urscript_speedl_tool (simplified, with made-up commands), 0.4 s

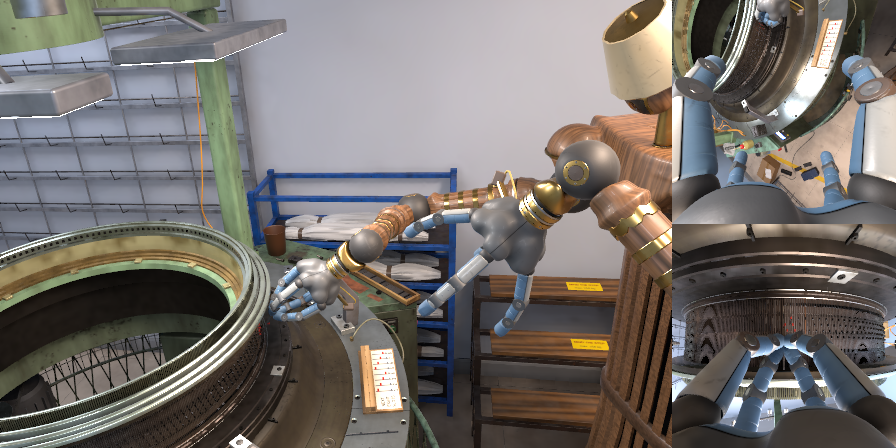R -203 761 1172, -82 57 -3, -38 -58 -72, 4, tips 0 -12 179, 11 1 180, -1 12 180, -12 0 180. L 171 487 815, -55 76 34, 57 4 82, 195, tips 0 110 179, 110 0 179, 0 -110 179, -110 0 179. Camera 996, -3 41 91, 100 7 0

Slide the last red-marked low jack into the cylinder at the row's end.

right: speedl(in_tool([-0.008, 0.009, 0.012, -0.11, -0.15, -0.03]), a=5)
right: rq_move(255)
right: set_thumb([0.000, 0.000, 0.000])
right: set_index([0.000, 0.000, 0.000])
right: set_middle([0.000, 0.000, 0.000])
right: set_ring([0.000, 0.000, 0.000])
left: speedl(in_tool([0.001, 0.001, 0.000, 0.00, 0.00, 0.00]), a=5)
left: rq_move(0)
left: set_thumb([0.000, 0.000, 0.000])
left: set_index([0.000, 0.000, 0.000])
left: set_middle([0.000, 0.000, 0.000])
left: set_ring([0.000, 0.000, 0.000])
